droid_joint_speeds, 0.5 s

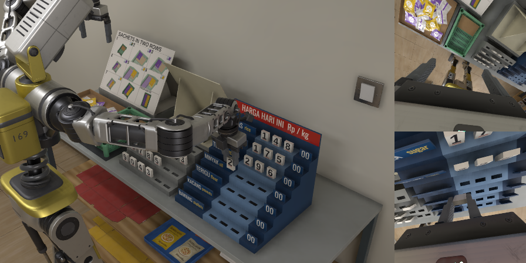R joints 107 73 -117 95 91 -70 20, 458 -419 191, 16 1 -99, 1 -100 -1, 29. L joints 133 45 -101 93 -58 108 -112, 403 220 469, 0 0 -100, 30 -95 0, 110. Torso joints 476. Base. Camera -445 -1208 1043, 59 61 -53, 71 -70 -2

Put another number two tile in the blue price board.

[-0.14, -0.12, 0.01, -0.27, 0.07, 0.11, -0.16, 0.83, 0.00, 0.00, 0.00, 0.00, 0.00, 0.00, 0.00, 0.00, 0.000, 0.000, 0.000, 0.000]
